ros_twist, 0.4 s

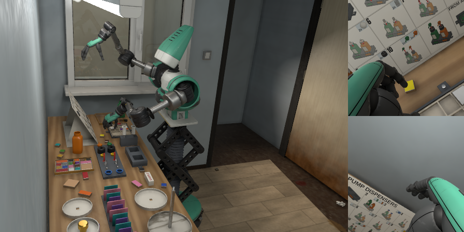R 501 -202 522, 0 0 -100, 100 -1 0, 96, tips 15 -12 123, 21 106 124, 4 106 125, -13 107 122, -28 104 102. L 401 -132 69, -3 -21 -98, -100 8 1, 31, tips 16 -15 125, 15 -79 125, 7 -43 73, -10 -40 64, -22 -40 58. Base. Camera 701 1792 933, -34 -87 -36, -94 33 9

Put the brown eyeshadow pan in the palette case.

right_twist: {linear: {x: 0.000, y: 0.000, z: 0.000}, angular: {x: 0.00, y: 0.00, z: 0.00}}
right_gripper: {position: 0.096}
right_thumb: {thumb_x: 0.000, thumb_y: 0.000, thumb_z: 0.000}
right_index: {index_x: 0.000, index_y: 0.000, index_z: 0.000}
right_middle: {middle_x: 0.000, middle_y: 0.000, middle_z: 0.000}
right_ring: {ring_x: 0.000, ring_y: 0.000, ring_z: 0.000}
right_little: {little_x: 0.000, little_y: 0.000, little_z: 0.000}
left_twist: {linear: {x: 0.052, y: 0.151, z: 0.020}, angular: {x: 0.37, y: -0.07, z: -0.20}}
left_gripper: {position: 0.032}
left_thumb: {thumb_x: 0.000, thumb_y: 0.000, thumb_z: 0.000}
left_index: {index_x: 0.000, index_y: 0.000, index_z: 0.000}
left_middle: {middle_x: 0.000, middle_y: 0.000, middle_z: 0.000}
left_ring: {ring_x: 0.000, ring_y: 0.000, ring_z: 0.003}
left_little: {little_x: 0.000, little_y: 0.000, little_z: 0.003}
cmd_vel: {linear: {x: 0.000, y: 0.000}, angular: {z: 0.000}}
